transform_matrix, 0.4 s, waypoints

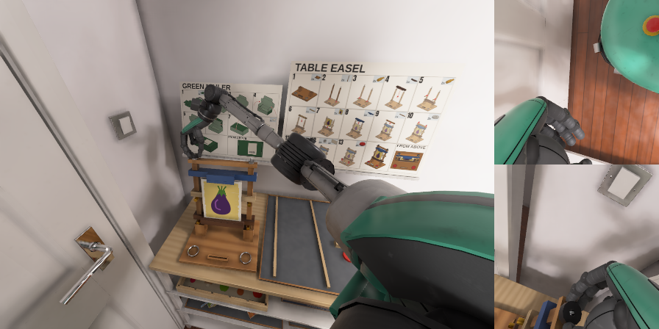R 629 -214 1158, -19 8 -98, 78 61 -10, 21, tips 13 29 124, 25 65 126, 7 64 125, -10 40 61, -21 40 55. L 4 360 482, -68 16 -72, -73 -9 67, 25, tips 15 -27 124, 21 -67 126, 4 -66 125, -12 -68 122, -27 -70 109. Base. Head -36 31. Camera 83 -53 1450, 68 -50 -53, -59 -81 1
right matrix: -0.593 0.782 -0.194 0.629 0.785 0.615 0.080 -0.214 0.181 -0.105 -0.978 1.158; gripper: 0.021; thumb: 0.013 0.029 0.124; index: 0.025 0.065 0.126; middle: 0.007 0.064 0.125; ring: -0.010 0.040 0.061; little: -0.021 0.040 0.055
left matrix: -0.044 -0.734 -0.678 0.004 -0.982 -0.092 0.163 0.360 -0.182 0.673 -0.717 0.482; gripper: 0.025; thumb: 0.015 -0.027 0.124; index: 0.021 -0.067 0.126; middle: 0.004 -0.066 0.125; ring: -0.012 -0.068 0.122; little: -0.027 -0.070 0.109
base: 0.000 0.000 0.000
head: -0.627 0.542

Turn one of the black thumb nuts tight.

right matrix: 0.179 0.963 -0.202 0.630 0.979 -0.153 0.134 -0.214 0.098 -0.222 -0.970 1.158; gripper: 0.005; thumb: 0.018 0.051 0.117; index: 0.022 0.053 0.123; middle: 0.005 0.056 0.122; ring: -0.010 0.041 0.058; little: -0.021 0.041 0.052
left thumb: 0.015 -0.026 0.124; index: 0.021 -0.067 0.125
head: -0.625 0.542
